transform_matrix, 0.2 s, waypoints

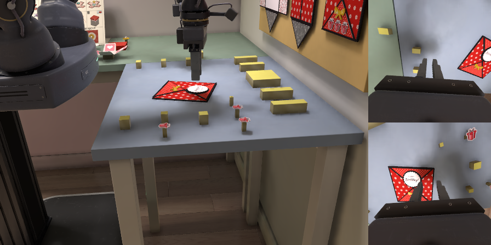R 466 -125 74, 0 0 -100, -19 -98 0, 35. L 464 177 102, 0 0 -100, 0 -100 0, 14. Camera 399 -920 313, 3 90 -43, 100 -6 -4
right matrix: 0.982 -0.191 -0.003 0.466 -0.191 -0.982 0.002 -0.125 -0.003 -0.002 -1.000 0.074; gripper: 0.035
left matrix: 1.000 0.001 -0.003 0.464 0.001 -1.000 -0.001 0.177 -0.003 0.001 -1.000 0.102; gripper: 0.014

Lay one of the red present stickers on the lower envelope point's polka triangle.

right matrix: 0.983 -0.184 -0.001 0.494 -0.184 -0.983 0.001 -0.167 -0.001 -0.001 -1.000 0.074
left matrix: 1.000 -0.004 -0.002 0.464 -0.004 -1.000 0.004 0.177 -0.002 -0.004 -1.000 0.102
